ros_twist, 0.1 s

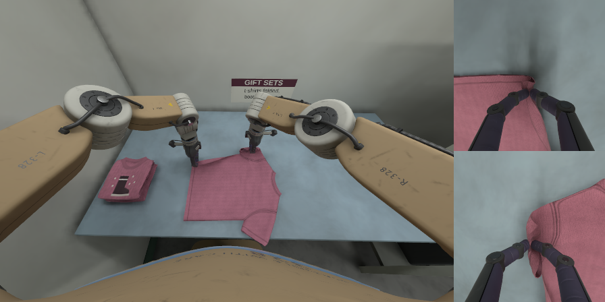R 553 -115 58, 21 0 -98, -98 0 -21, 0, tips 0 -6 146, 0 10 146. L 478 140 44, 0 0 -100, 100 0 0, 0, tips 0 8 146, 0 -8 147. Base. Head 0 52. Camera 96 1 621, 61 0 -79, 0 -100 0

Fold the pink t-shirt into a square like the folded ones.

right_twist: {linear: {x: 0.003, y: -0.003, z: -0.001}, angular: {x: 0.00, y: 0.00, z: 0.00}}
right_gripper: {position: 0.000}
right_thumb: {thumb_x: 0.000, thumb_y: 0.000, thumb_z: 0.000}
right_index: {index_x: 0.000, index_y: 0.000, index_z: 0.000}
left_twist: {linear: {x: 0.001, y: -0.005, z: 0.001}, angular: {x: 0.00, y: 0.00, z: 0.00}}
left_gripper: {position: 0.000}
left_thumb: {thumb_x: 0.000, thumb_y: 0.000, thumb_z: 0.000}
left_index: {index_x: 0.000, index_y: 0.000, index_z: 0.000}
cmd_vel: {linear: {x: 0.113, y: 0.004}, angular: {z: 0.00}}
head: {pan: 0.00, tilt: 0.00}
